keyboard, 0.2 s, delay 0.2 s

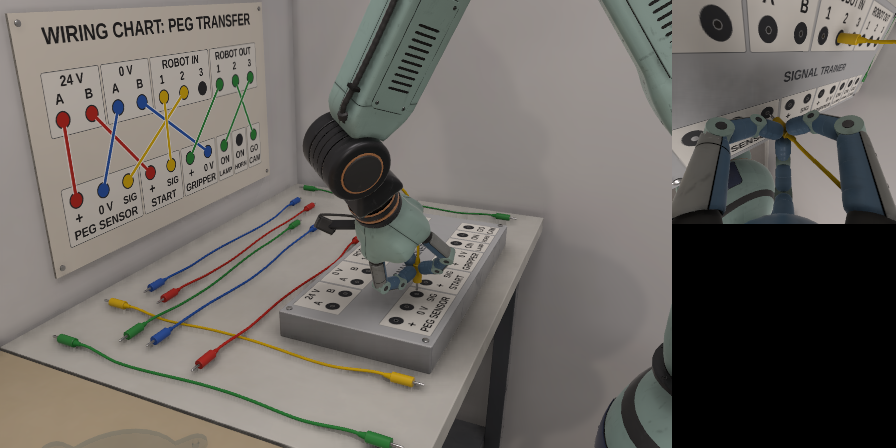R 107 359 762, 39 77 50, 66 -61 43, 8, tips 0 -10 130, 12 4 132, -12 5 132. Base. Camera 436, 0 36 93, 100 1 0

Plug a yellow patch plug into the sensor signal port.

> d1 f5 w1 x8
